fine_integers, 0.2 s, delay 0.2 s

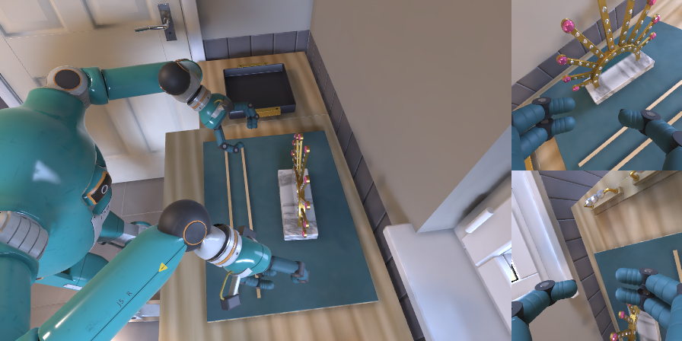R 598 -350 261, 62 -15 -77, -73 26 -64, 40, tips 0 -29 129, 12 28 131, -12 28 130. L 563 43 210, 68 -22 -70, -56 -77 -31, 45, tips 0 32 130, 12 -31 131, -12 -30 131. Base. Camera 538 -531 853, 4 59 -81, 100 -10 -2
59831,-35022,26079,-15250,21015,-7104,3975,0,-2919,12906,1151,2771,13073,-1152,2760,13040,56318,4265,21049,-26448,10502,-11986,4500,0,3155,12967,1151,-3072,13103,-1152,-3037,13112,0,0,0

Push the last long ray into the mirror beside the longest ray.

59842,-35049,26042,-15250,21022,-7106,4017,0,-2913,12908,1152,2811,13046,-1151,2789,13021,55781,5664,21189,-27057,11248,-10720,4516,0,3123,12967,1152,-3081,13093,-1152,-3047,13103,0,5,-2
